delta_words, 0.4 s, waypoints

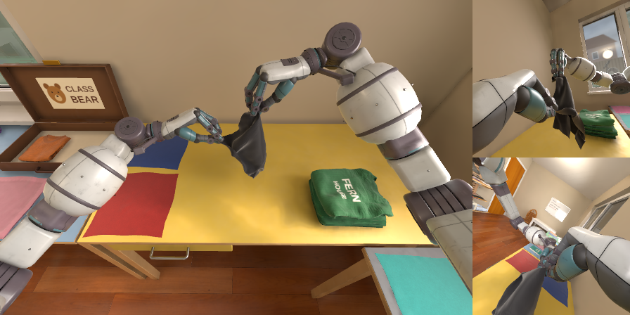R 54 323 476, -46 88 -8, -87 -47 -15, 0, tips 20 47 154, 30 62 155, 6 59 154. L -61 428 470, 83 56 -7, -52 71 -47, 0, tips 19 -53 153, 31 -62 155, 5 -59 153. Base. Head 0 48. Camera 1423, 0 74 67, 100 0 0

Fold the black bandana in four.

R down 3 cw 2t506538483i498476488m501490494 L left 19 up 16 tipaway 11 ccw 1 tipleft 1t507467485i498524489m501508495 B500500500 E501500
